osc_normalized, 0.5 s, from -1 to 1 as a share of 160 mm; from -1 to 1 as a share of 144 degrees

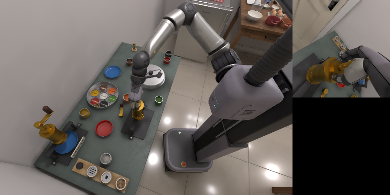R 469 -6 1073, -1 0 -100, 28 96 0, 28, tips 8 19 104, 20 58 105, 5 61 105, -8 36 47. Base. Camera 445 327 1652, -2 -54 -84, -100 0 3

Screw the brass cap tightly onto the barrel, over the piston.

[0.000, 0.000, -0.001, -0.001, 0.001, -0.165, 0.71, 0.021, 0.001, 0.002, 0.000, 0.000, 0.000, 0.000, -0.006, 0.000, 0.000, 0.000, 0.000, 0.000, 0.000, 0.000]
